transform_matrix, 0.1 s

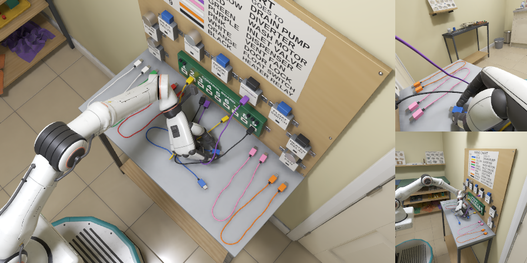R 735 -154 36, 43 -56 -71, -81 -58 -3, 2, tips 20 50 176, 23 84 178, 9 63 90, -14 59 80, -31 59 73. Base. Camera 362 -459 1368, 27 27 -92, 69 -72 -1
matrix: 0.395 -0.811 0.431 0.735 -0.586 -0.584 -0.562 -0.154 0.708 -0.030 -0.706 0.036; gripper: 0.002; thumb: 0.020 0.050 0.176; index: 0.023 0.084 0.178; middle: 0.009 0.063 0.090; ring: -0.014 0.059 0.080; little: -0.031 0.059 0.073
base: 0.000 0.000 0.000

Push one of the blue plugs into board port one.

matrix: 0.454 -0.746 0.487 0.748 -0.541 -0.665 -0.515 -0.132 0.708 -0.029 -0.706 0.061; gripper: 0.000; thumb: 0.023 0.062 0.173; index: 0.025 0.071 0.174; middle: 0.009 0.064 0.089; ring: -0.014 0.060 0.079; little: -0.030 0.059 0.073
